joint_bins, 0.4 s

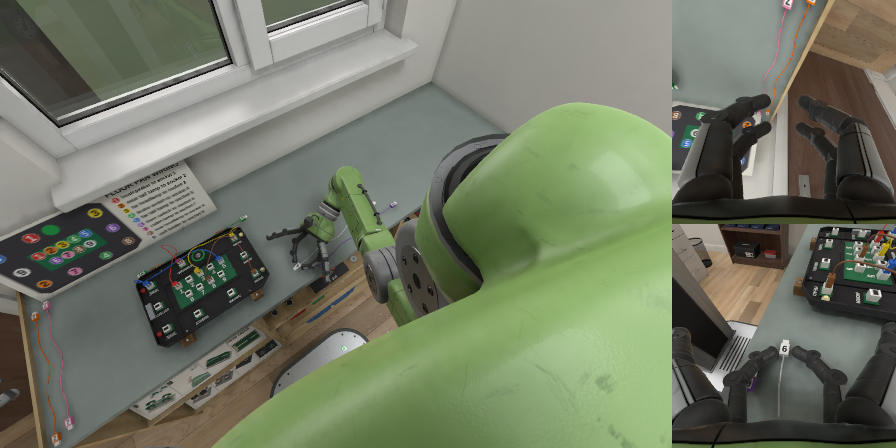R joints 21 -26 75 28 111 -149 30, 367 -118 32, -24 83 -50, 96 27 0, 126, tips 18 -102 129, 18 103 128, -18 17 146, -18 -16 146. L joints 50 -24 65 81 56 -118 -78, 426 495 147, 48 13 -87, -27 96 0, 30, tips 18 23 147, 18 -23 146, -18 -23 147, -18 23 147. Torso joints 646. Base. Camera 85 -39 735, 39 -29 -87, -60 -80 0

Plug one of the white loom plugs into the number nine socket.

127 130 124 129 125 131 125 255 128 128 128 128 128 128 128 128 128 128 128 128 128 128 128 128 128 128 128 60 128 128 128 128 128 128 128 128 128 128 128 128 128 128 128 128
